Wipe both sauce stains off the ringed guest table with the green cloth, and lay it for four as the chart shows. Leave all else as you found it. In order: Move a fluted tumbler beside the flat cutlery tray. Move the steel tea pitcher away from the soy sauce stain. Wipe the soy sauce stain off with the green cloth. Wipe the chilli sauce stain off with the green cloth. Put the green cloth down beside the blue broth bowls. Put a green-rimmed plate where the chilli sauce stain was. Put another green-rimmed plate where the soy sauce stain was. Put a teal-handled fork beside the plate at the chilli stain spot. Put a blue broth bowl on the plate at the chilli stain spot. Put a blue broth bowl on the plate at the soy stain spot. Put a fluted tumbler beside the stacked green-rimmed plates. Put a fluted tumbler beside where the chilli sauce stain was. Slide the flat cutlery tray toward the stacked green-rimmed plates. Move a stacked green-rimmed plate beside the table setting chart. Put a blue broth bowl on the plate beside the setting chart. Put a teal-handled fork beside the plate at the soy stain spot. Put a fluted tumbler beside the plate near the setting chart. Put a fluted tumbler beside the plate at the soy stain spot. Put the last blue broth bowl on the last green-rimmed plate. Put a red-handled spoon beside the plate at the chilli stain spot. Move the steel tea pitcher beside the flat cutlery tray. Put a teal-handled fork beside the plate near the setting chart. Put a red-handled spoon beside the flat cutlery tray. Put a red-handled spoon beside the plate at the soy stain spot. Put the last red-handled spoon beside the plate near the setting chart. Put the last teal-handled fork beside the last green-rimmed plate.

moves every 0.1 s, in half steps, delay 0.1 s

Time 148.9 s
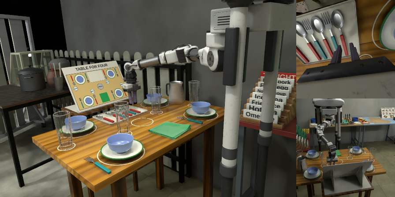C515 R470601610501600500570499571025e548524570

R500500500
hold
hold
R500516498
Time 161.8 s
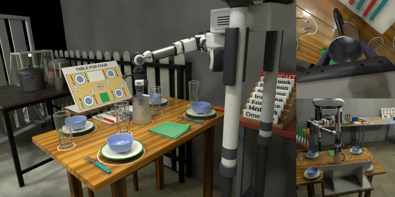C515 R485586561500600500500500600085e574509572

hold
hold
R500500500
hold
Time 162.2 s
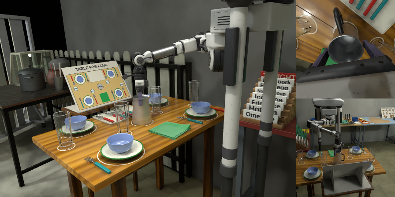C515 R486586561500600500500500600103e574509572

hold
R500482500
R500462500
R498438500
R495426505500502500500
R477436521500514500500
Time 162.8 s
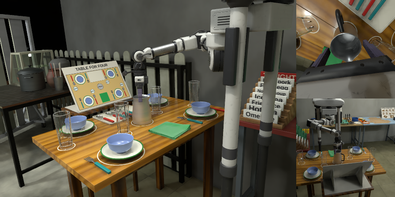C515 R485579561499600500500500600103e575506572

R454460543500528498460
R428486563500548498460
R414506575500562500460
R412530577500572500460
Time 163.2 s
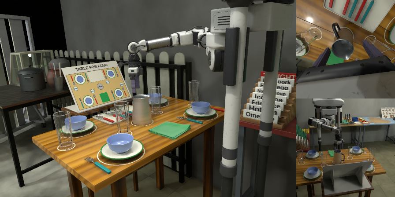C515 R477570569500600500519500598094e567502571

R415556573500572500460
R420580564502562500460
R429594556502546502460
R444602544502526502500
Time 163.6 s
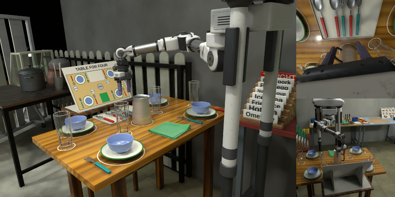C515 R460579583501600499562500579056e548509569

R460602534
R476584519
R489560510
R496532503
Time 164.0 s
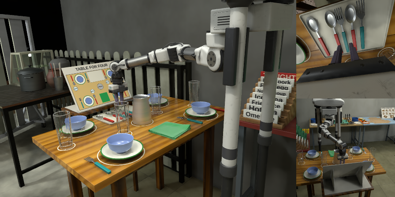C515 R451598590500600499570500571023e536521566

hold
hold
hold
hold
R498518500
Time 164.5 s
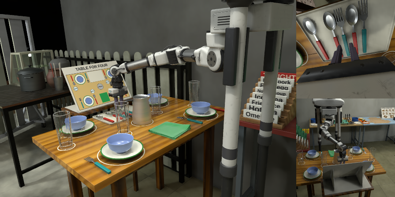C515 R450602591500600500570500571023e535523565

R496536501
R496548501
R498546500
R500534500
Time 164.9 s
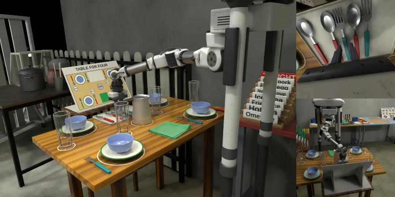C515 R450609591500600500570500571023e534527564

R500520500
hold
hold
hold
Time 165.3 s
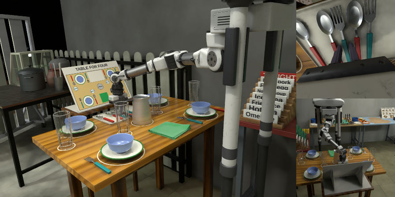C515 R450613591500600500570500571023e533530564

R500500500500500500477
hold
hold
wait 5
R500480500
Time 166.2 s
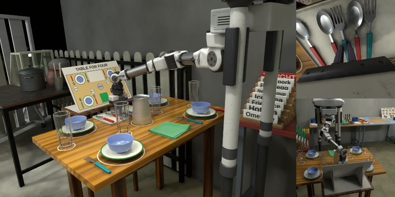C515 R450613591500600500570500571013e533530564

R500460498500492500500
R493446493498462498500
R482446484497428494500
R470454476497402492500
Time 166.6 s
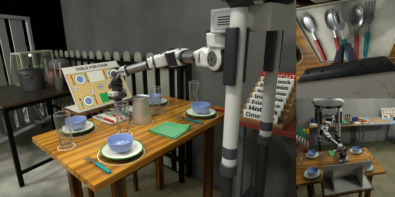C515 R449605590501600499557500582013e533526564

R462464471499388490500
R461474469499384490500
R459480469501384492500
R460486473503384492500
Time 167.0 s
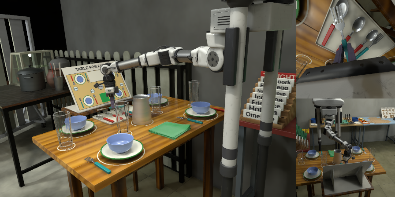C515 R442598584507600501484500599013e524524559

R458488474505382493500
R458490474507382493500
R458492474507384495500
R456496472510384497500
